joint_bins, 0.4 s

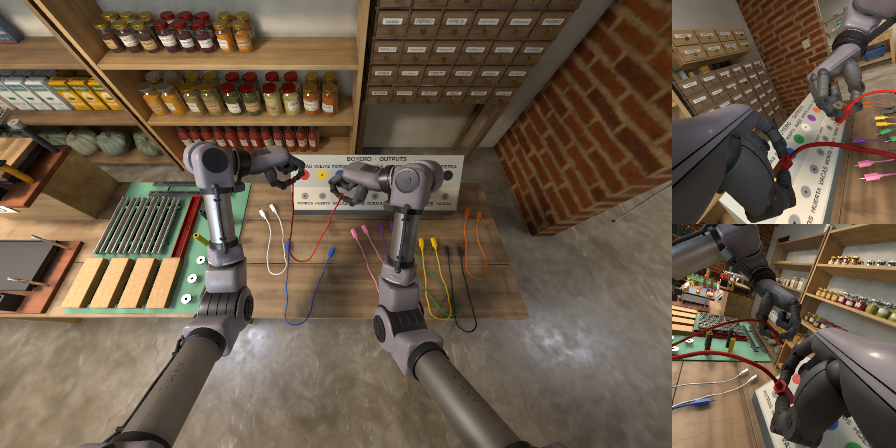R joints 33 -15 102 39 -99 -23, 566 -10 1031, -4 45 -89, 60 72 34, 3, tips 15 32 109, 22 55 110, 5 45 63, -12 43 55, -28 40 51. L joints 39 2 94 53 -95 -23, 613 110 1040, 0 -43 -90, -62 71 -34, 2, tips 15 -34 108, 22 -57 109, 5 -45 62, -12 -43 55, -28 -40 50. Torso joints 444. Base. Head 0 63. Camera 224 0 1538, 46 0 -89, 0 -100 0

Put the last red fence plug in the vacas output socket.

129 128 127 128 128 128 0 128 128 128 128 128 128 128 128 128 128 128 128 128 128 128 129 128 127 128 128 128 0 128 128 128 128 128 128 128 128 128 128 128 128 128 128 128 128 147 128 128 128 128
